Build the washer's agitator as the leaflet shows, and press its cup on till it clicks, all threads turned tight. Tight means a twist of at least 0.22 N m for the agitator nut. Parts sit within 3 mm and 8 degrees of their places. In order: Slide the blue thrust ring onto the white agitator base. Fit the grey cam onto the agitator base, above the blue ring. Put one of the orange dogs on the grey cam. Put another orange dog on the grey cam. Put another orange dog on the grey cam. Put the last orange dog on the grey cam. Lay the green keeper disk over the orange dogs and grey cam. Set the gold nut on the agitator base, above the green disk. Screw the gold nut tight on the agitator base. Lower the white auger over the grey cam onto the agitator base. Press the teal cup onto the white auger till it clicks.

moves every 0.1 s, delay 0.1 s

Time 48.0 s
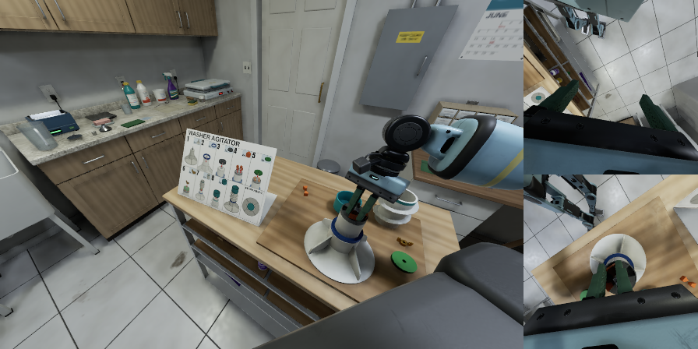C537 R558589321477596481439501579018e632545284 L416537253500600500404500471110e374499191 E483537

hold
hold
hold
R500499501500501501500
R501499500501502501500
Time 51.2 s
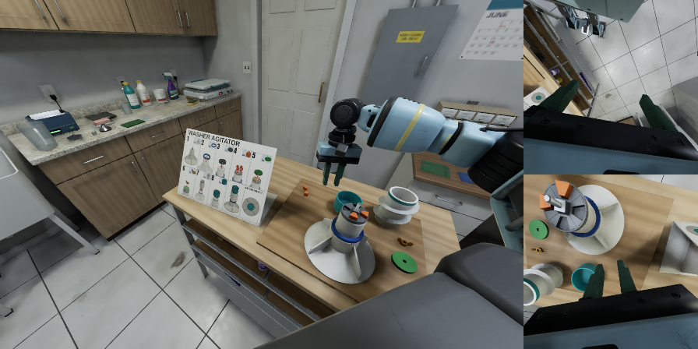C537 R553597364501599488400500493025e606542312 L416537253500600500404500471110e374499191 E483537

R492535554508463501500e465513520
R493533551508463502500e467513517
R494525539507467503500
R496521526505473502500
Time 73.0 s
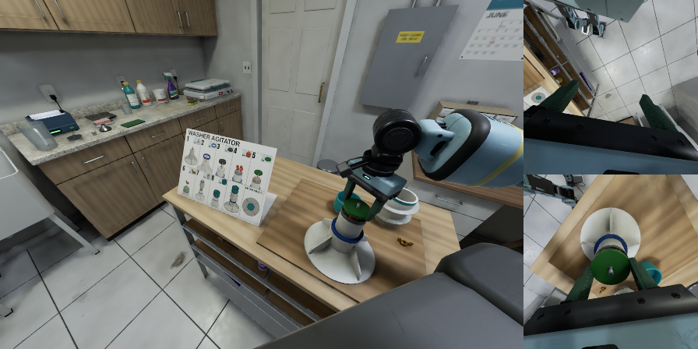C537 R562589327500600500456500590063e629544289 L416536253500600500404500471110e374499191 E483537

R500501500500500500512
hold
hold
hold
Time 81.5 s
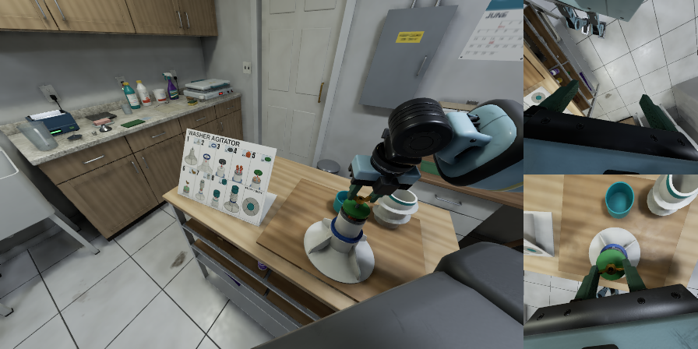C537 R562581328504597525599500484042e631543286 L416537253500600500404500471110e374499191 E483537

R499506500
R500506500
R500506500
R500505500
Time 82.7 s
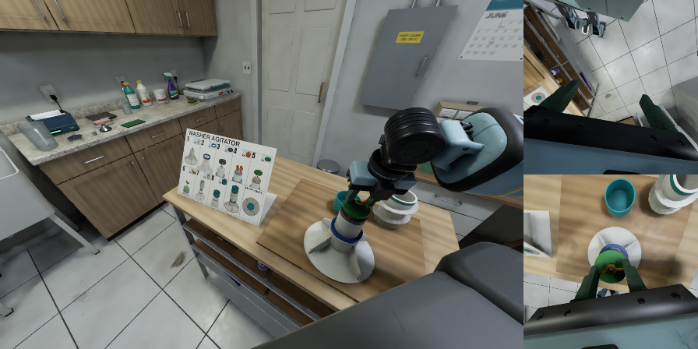C537 R562584328504597525599500484042e631544286 L416537253500600500404500471110e374499191 E483537

hold
hold
hold
R500500500499505500500
R501500500498513500500
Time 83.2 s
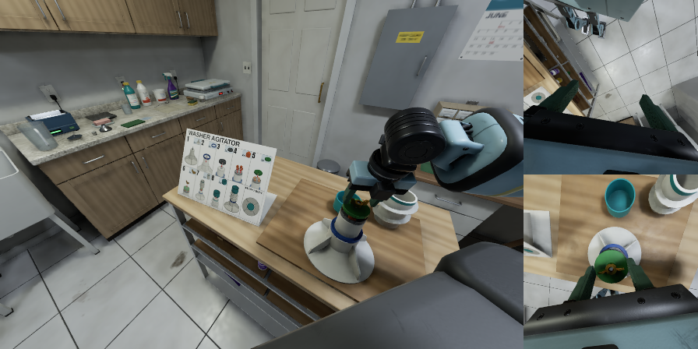C537 R562584328505597525598500481056e631544287 L416537253500600500404500471110e374499191 E483537

R501501499496524502500
R501501499495535503500
R500501498494541504500
R500501498494544505500
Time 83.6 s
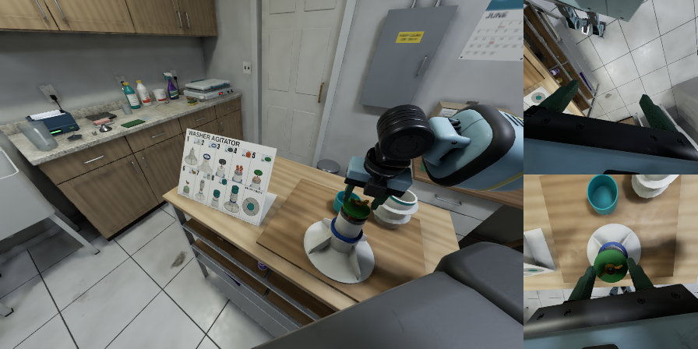C537 R563584328511598514578500438056e628543291 L416537253500600500404500471110e374499191 E483537

R500501499495545506500
R499501499496545506500e499497501
R499501499497544507500
R499500500499542507500
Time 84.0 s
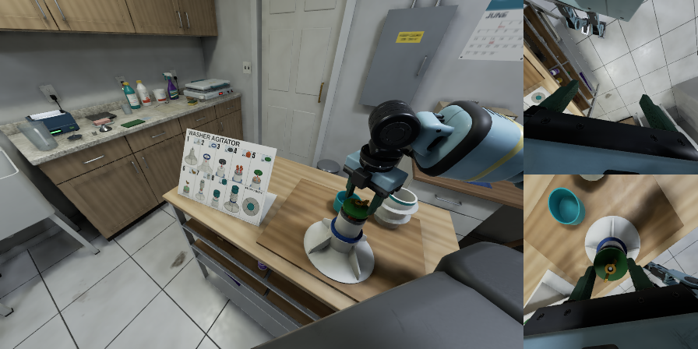C537 R562585328506600502523500403056e627543292 L416537254500600500404500471110e374499191 E483537

R499501500499534506500
R499500500500524504460
R499500500500514502460
R500500500500505501460
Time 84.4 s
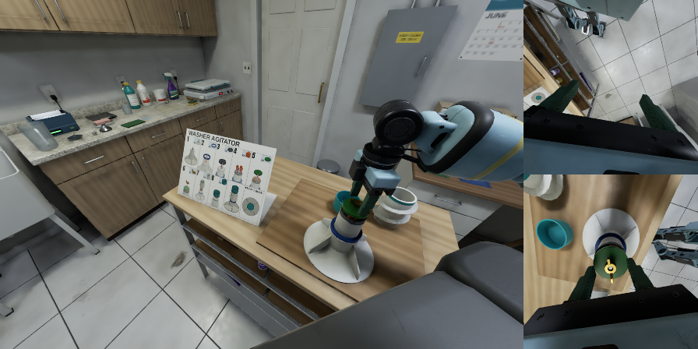C537 R562585328501600500485500401048e628544290 L416537254500600500404500471110e374499191 E483537

hold
R500500500
hold
hold
R500500500500500500494
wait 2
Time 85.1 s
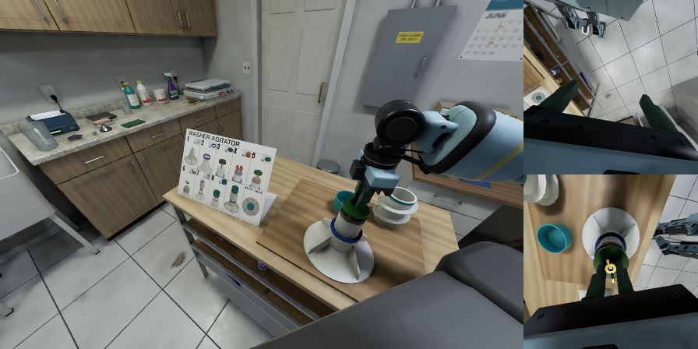C537 R562585328500600500483500401019e628544290 L416537254500600500404500471110e374499191 E483537

R500500500500523500500
R500500500500547500500
R499500500500556500500
R499500500500557500500e500497500
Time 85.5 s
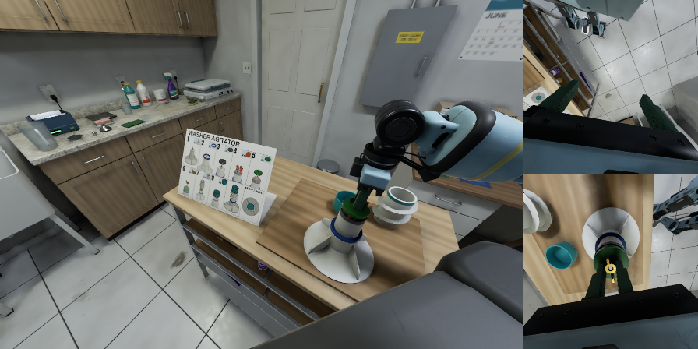C537 R562585328500600500426500432019e628544290 L416537254500600500404500471110e374499191 E483537

R499500500500557500500
R499500500500557501500
R499500500500557501500
R499501500500557500500
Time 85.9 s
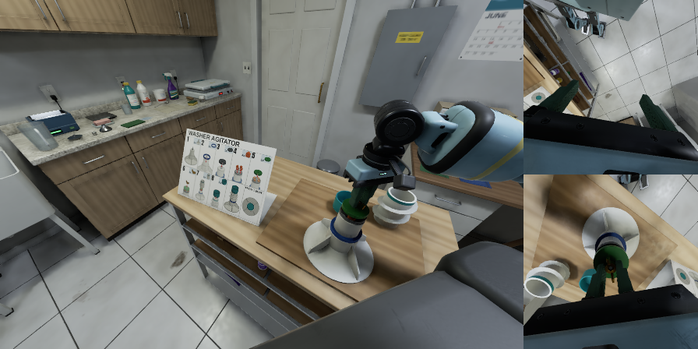C537 R562585328500600500400500501019e628544290 L416537254500600500404500471110e374499191 E483537

R499501500500557501500e499496500
R499501500500557501500
R499500500500557501500
R499500500500557501500
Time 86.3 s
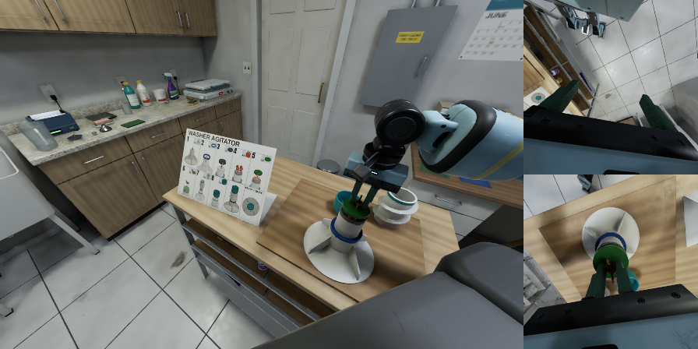C537 R562585327500600500443501582019e628542290 L416537253500600500404500471110e374499191 E483537

R499500501501547501510
R499500501501524500505
R499500500500507500500
hold
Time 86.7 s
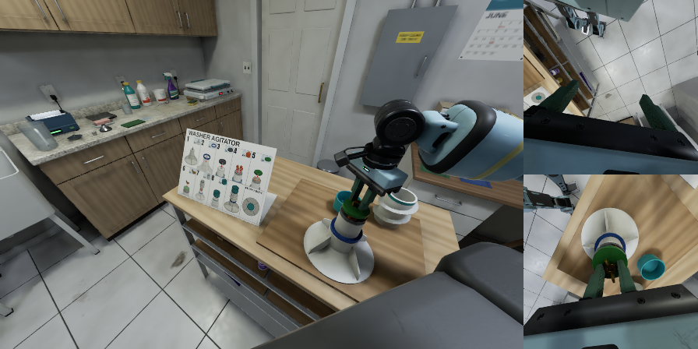C537 R562585328500600500473500596024e628543290 L416537253500600500404500471110e374499191 E483537

R501500500500489500530
R501500500500466500500
R500500500500450500500
R500500500500444500500e499498500
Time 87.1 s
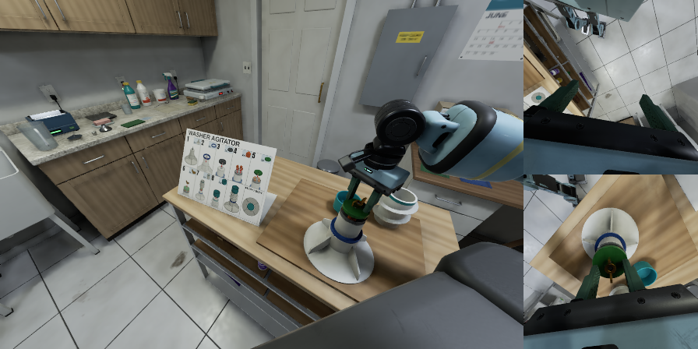C537 R562585328500600500435500576054e628543290 L416537253500600500404500471110e374499191 E483537

R500500500500443500500
R500499500500443500500
R500500500500443499500
R500500500500443499500
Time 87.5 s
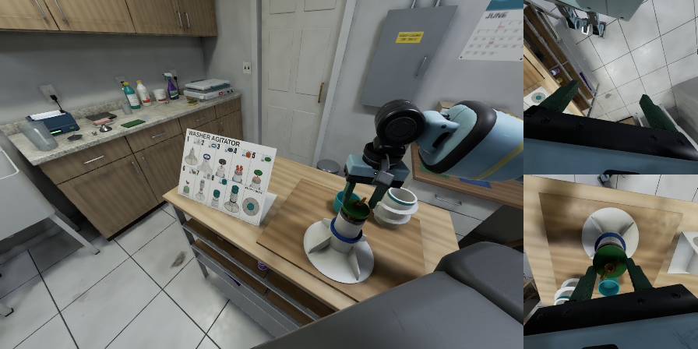C537 R562585328500600500400500500054e628543290 L416537254500600500404500471110e374499191 E483537

R500500500500443500500e501499499
R500500500500443500500
R500500500500443500500
R500500500500443499500
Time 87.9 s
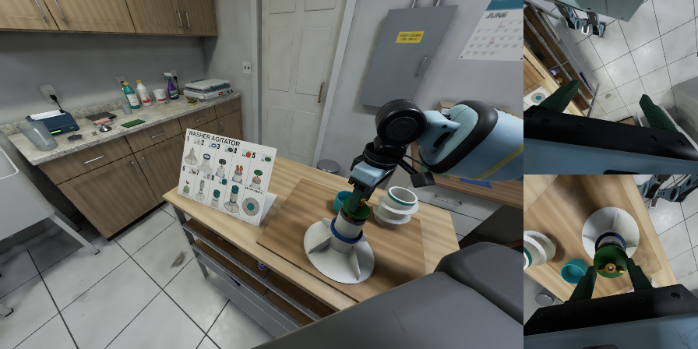C537 R562584327500600500434500425054e629543290 L416537253500600500404500471110e374499191 E483537

R500500500500443499496
R500500500500443500500e501499499
R500500500500444500465
R500500500500460500500
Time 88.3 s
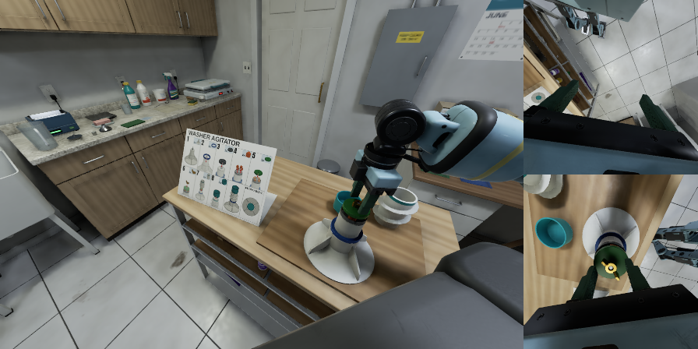C537 R562584327500600500521500402028e629543290 L416537253500600500404500471110e374499191 E483537

R500501500500483500500
hold
hold
R500500501500517500500
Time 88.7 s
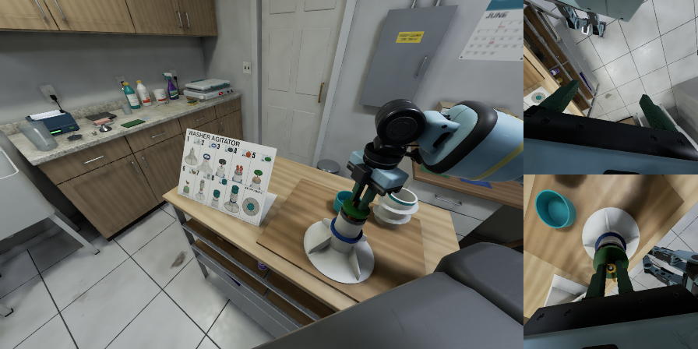C537 R562584327500600500525500403019e629544290 L416537253500600500404500471110e374499191 E483537

R500500501500540500494
R500500501501554500500
R500500500501557500500e500497499
R500501500500557500500
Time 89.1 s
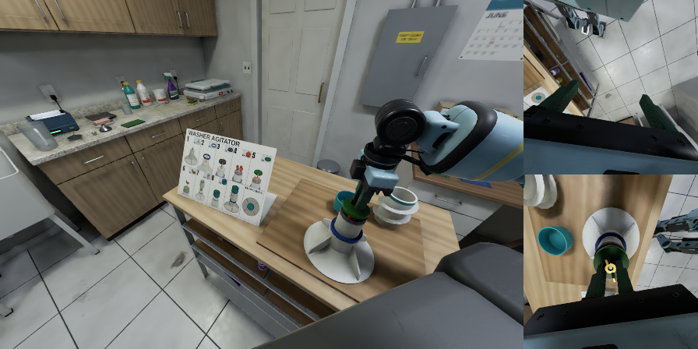C537 R562585328500600500449500414019e628544290 L416537253500600500404500471110e374499191 E483537

R500501500500557501500
R500501500500557501500
R500501500500557501500
R500501500500557500500e500497500
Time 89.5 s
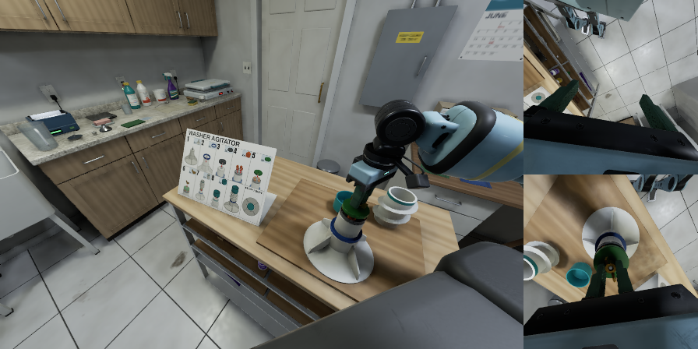C537 R562585328500600500404500471019e628544290 L416537254500600500404500471110e374499191 E483537

R500501500500557500500
R500501500500557501500
R500501500500557501500
R499501500500557501500
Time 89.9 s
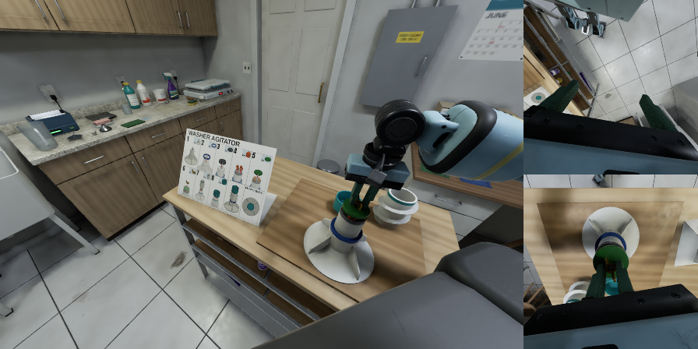C537 R562585328501600500415500553019e629543290 L416537253500600500404500471110e374499191 E483537

R499501500500557501500
R499501500500553501510e500496499
R499501500500533501505
R499501500500512500500
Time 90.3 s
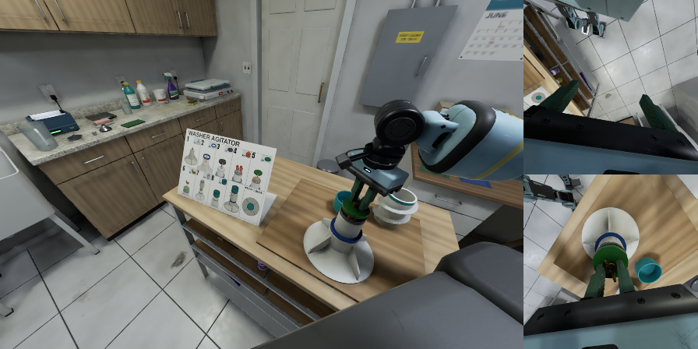C537 R562585328500600500470500595024e628542290 L416537254500600500404500471110e374499191 E483537

R500500500500502500500
R501500500500496500530
R501500500500476500500
R500499500500455500500
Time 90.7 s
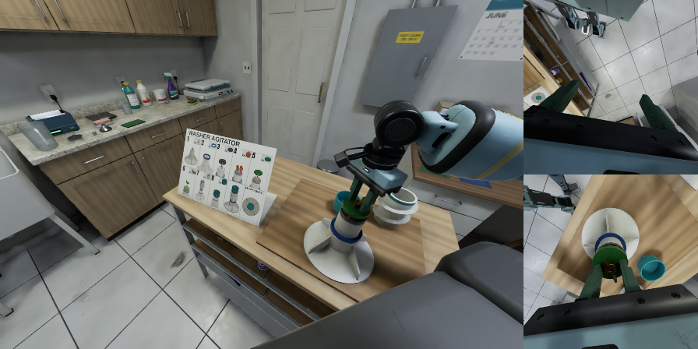C537 R562585328500600500450500587053e628542290 L416537254500600500404500471110e374499191 E483537

R500499500500445500500
R500500500500443500500
R500500500500443500500
R500500500500443500500
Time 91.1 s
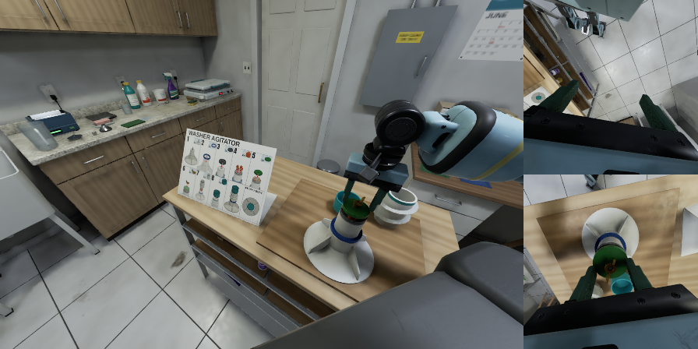C537 R562585328500600500405500530054e629543290 L416537254500600500404500471110e374499191 E483537

R500500500500443500500e501498499
R500500500500443499500
R500500500501443499500
R500500500500443500500
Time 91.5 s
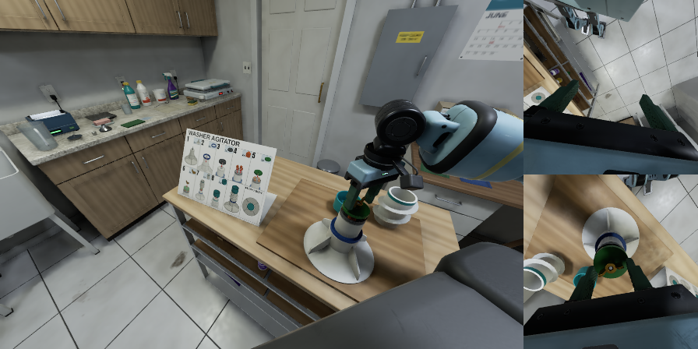C537 R562585327500600500415500447054e629543290 L416537253500600500404500471110e374499191 E483537

R500500500500443500500
R500500500500443500500
R500500500500443499496e500498500
R500500500500443499500
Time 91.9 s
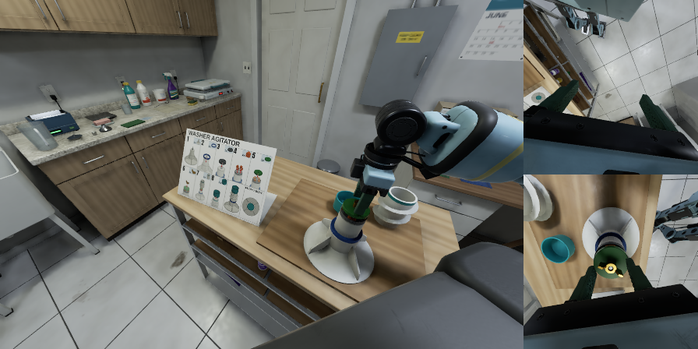C537 R562585328500600500484500401050e628544290 L416537253500600500404500471110e374499191 E483537

R500500500500452500465
R500501500500474500500
hold
hold
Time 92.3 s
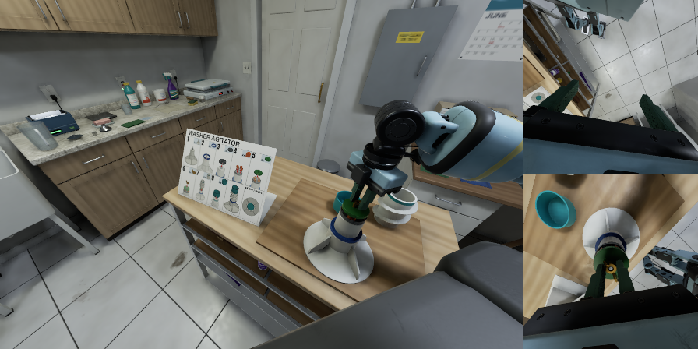C537 R562585328500600500528500404019e628544290 L416537254500600500404500471110e374499191 E483537

R500500500500509500500
R500500500500531500500
R500500500500549500495
R500500500500556500500
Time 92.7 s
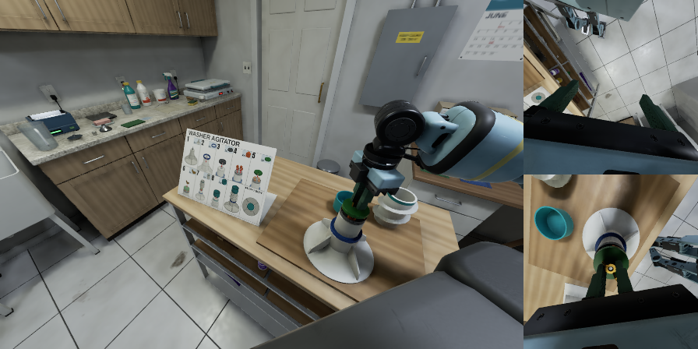C537 R562585328500600500487500401018e628544290 L416537254500600500404500471110e374499191 E483537

R500500500500557501500e500497499
R500500500500557501500
R500501500500557500500
R500501500500557500500
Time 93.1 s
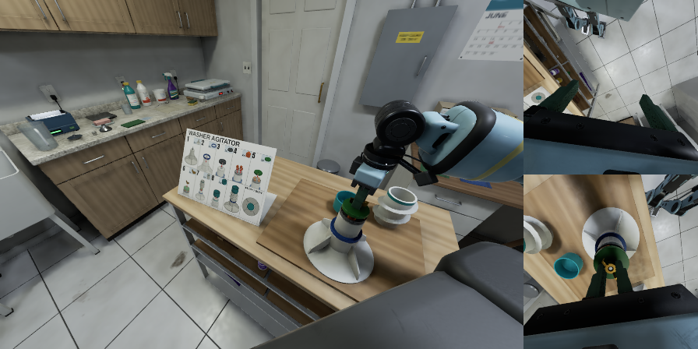C537 R562585328500600500417500444018e628544290 L416537254500600500404500471110e374499191 E483537

R500501500500557500500
R500501500500557501500e500497499
R500501500500557501500
R500501500500557500500
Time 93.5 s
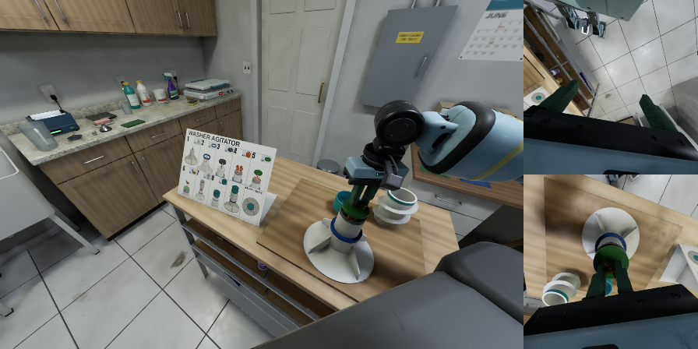C537 R562585328500600500403500526018e629543290 L416537254500600500404500471110e374499191 E483537

R500501500500557500500
R500501500500557501500
R500501500500557501500
R500501500500543500500e501497499
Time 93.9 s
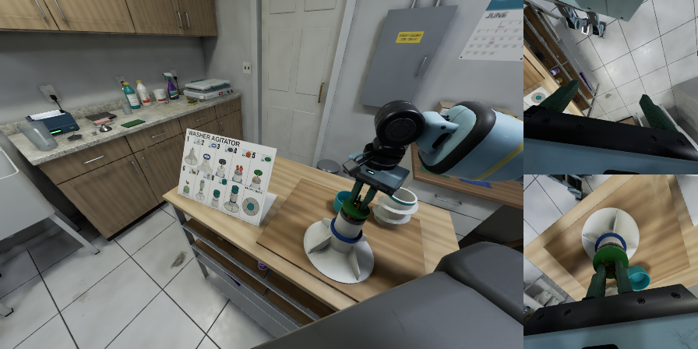C537 R562585328500600500456500590018e629543290 L416537253500600500404500471110e374499191 E483537

R500501500500520500500
hold
hold
R500500500500499500510
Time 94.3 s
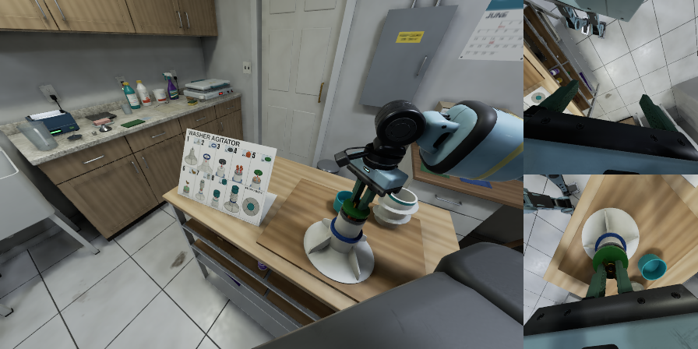C537 R562585327500600500473500596018e629542289 L416537253500600500404500471110e374499191 E483537

R500500500500495500536
R500500500500476500500
R500500500500455500500
R501500500501445500500
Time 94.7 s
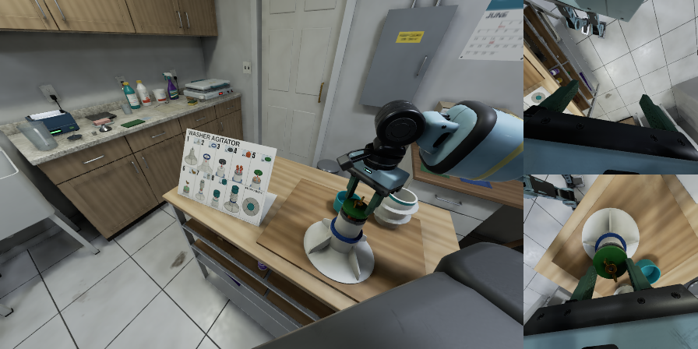C537 R562585327500600500441500581054e629543290 L416537253500600500404500471110e374499191 E483537

R501500500501443500500
R500500500500443499500
R500500500500443499500e500498500
R500500501500443500500
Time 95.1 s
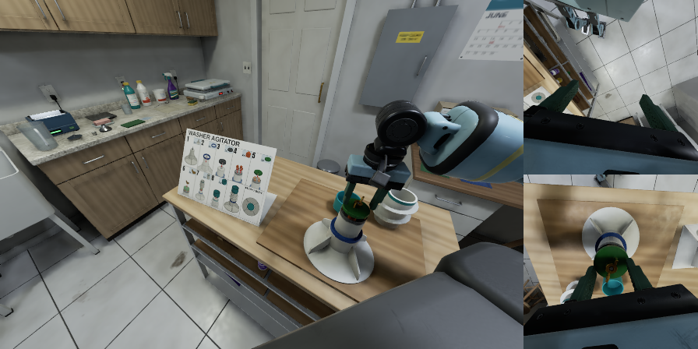C537 R562585327500600500400500509054e629543289 L416537253500600500404500471110e374499191 E483537

R500499500500443500500
R500500500500443499500
R500500500500443499500
R500500500500443499500
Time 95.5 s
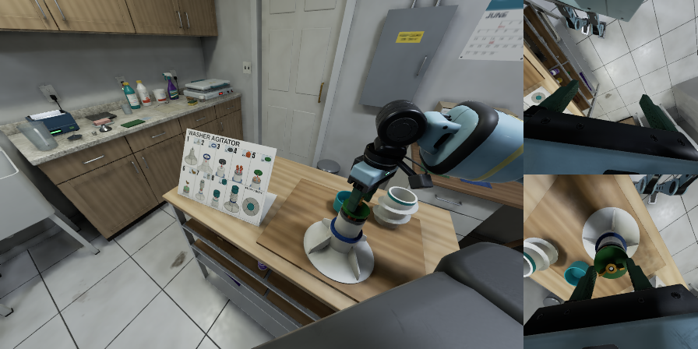C537 R562585327500600500436500423054e629544290 L416537253500600500404500471110e374499191 E483537

R500500500500443500500e499498500
R500501500500443500496
R500500500500444500500
R500500500500452499465
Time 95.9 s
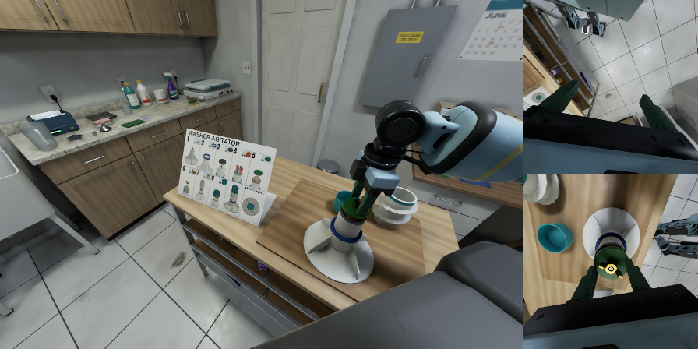C537 R562585328500600500505500400050e629544290 L416537254500600500404500471110e374499191 E483537

R500500500500474500500
R500500500500492500500
hold
R500500500500509500500
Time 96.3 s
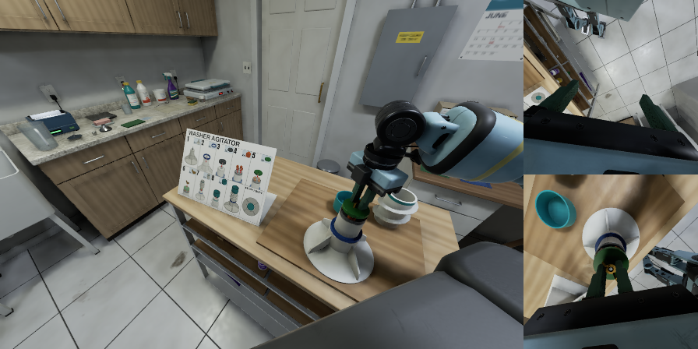C537 R562585328500600500527500404018e629544290 L416537254500600500404500471110e374499191 E483537

R500500500500531500500
R500500500500549500496e501497499
R500500500500556500500
R500500500500557500500
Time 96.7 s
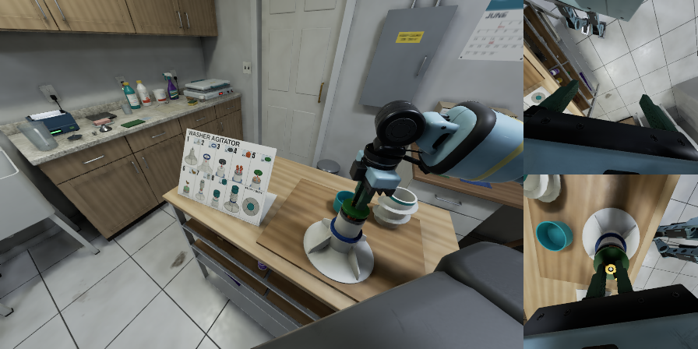C537 R562585327500600500457500410018e629543290 L416537253500600500404500471110e374499191 E483537

R500501500500557500500
R500501501500557501500
R500501501500557501500
R500501501500557500500e501497499
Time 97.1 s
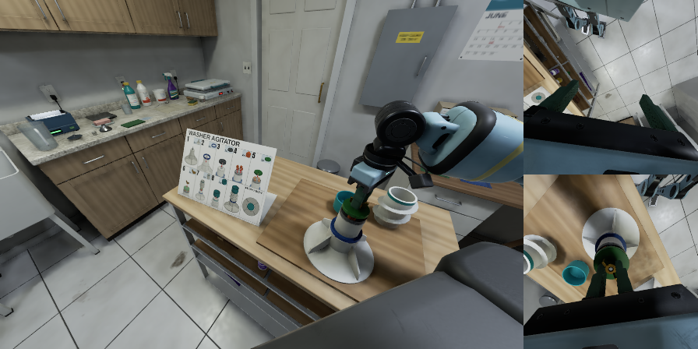C537 R562585328500600500407500463018e629544290 L416537253500600500404500471110e374499191 E483537

R500501501500557500500
R501501501500558501500
R501501501500558501500
R501501501500557500500
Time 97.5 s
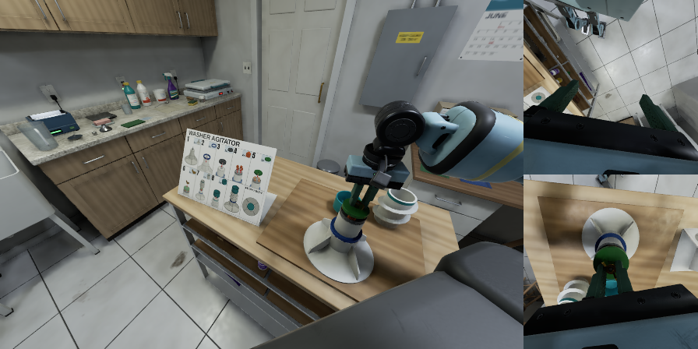C537 R562585328500600500417500555018e629543290 L416537254500600500404500471110e374499191 E483537

R501501501500557500500
R501501501500557500510e501497499
R501501500500542500506
R501500500500519500529
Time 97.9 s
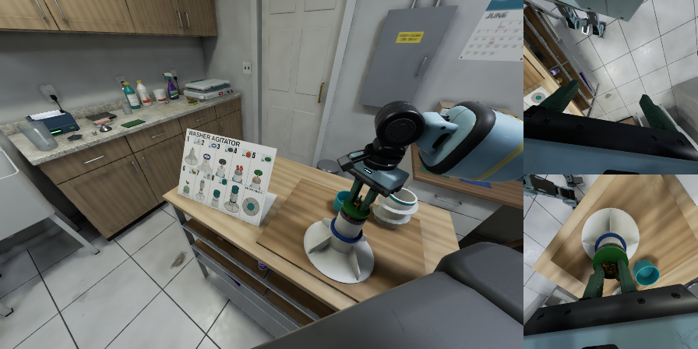C537 R562585327500600500468500595024e629543289 L416537253500600500404500471110e374499191 E483537

R500499500500490500500
R500499500500463500500
R500500500500447500500
R500500500500443500500
